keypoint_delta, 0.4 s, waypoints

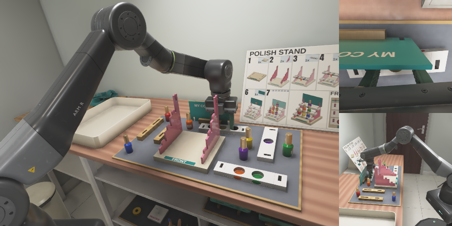R 143 410 700, 0 100 0, 91 0 -42, 57. Base. Camera 436, -7 41 91, 99 16 0

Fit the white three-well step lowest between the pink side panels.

R500487501510501495492501504 B500500500
